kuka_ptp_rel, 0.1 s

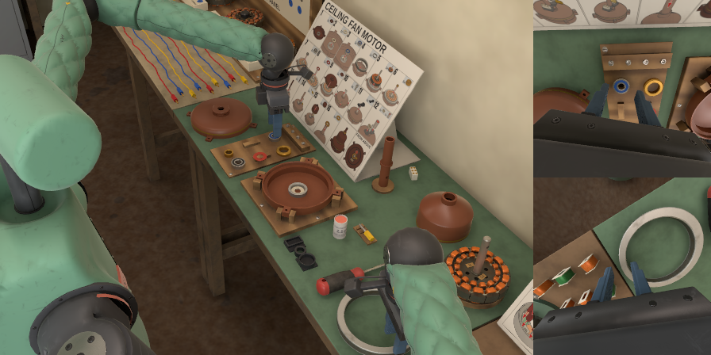R joints 111 68 -106 134 -82 87 -99, 548 -293 57, 0 0 -100, 27 96 0, 31. L joints 118 65 -119 117 99 -82 33, 666 369 48, 0 0 -100, -28 -96 0, 46. Torso joints 444. Camera 59 -757 963, 35 68 -65, 89 -46 -1

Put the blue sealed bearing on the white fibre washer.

L: PTP_REL {A1 -0.43, A2 -0.16, A3 -0.46, A4 0.00, A5 -0.48, A6 0.74, A7 0.13}
